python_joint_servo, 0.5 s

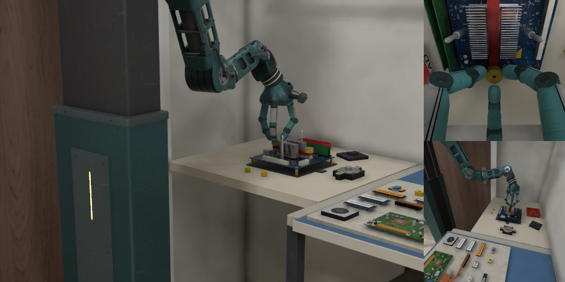R joints -13 18 84 -29 -74 -131, 530 52 74, 0 0 -100, -83 56 0, 25, tips 0 -21 153, 19 11 152, -18 10 153. Torso joints 768. Base. Camera -990 -1037 496, 73 64 -23, 66 -75 -1
arm.servo_j([-0.230, 0.314, 1.460, -0.514, -1.296, -2.294])
arm.gripper.move(0.025)
arm.move_thumb(0.000, -0.021, 0.153)
arm.move_index(0.019, 0.011, 0.152)
arm.move_middle(-0.018, 0.010, 0.153)
torso.move(0.768)
base.move(0.000, 0.000, 0.000)

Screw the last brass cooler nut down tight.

arm.servo_j([-0.228, 0.312, 1.480, -0.506, -1.308, -2.313])
arm.gripper.move(0.020)
arm.move_thumb(0.000, -0.016, 0.153)
arm.move_index(0.015, 0.009, 0.152)
arm.move_middle(-0.014, 0.008, 0.153)
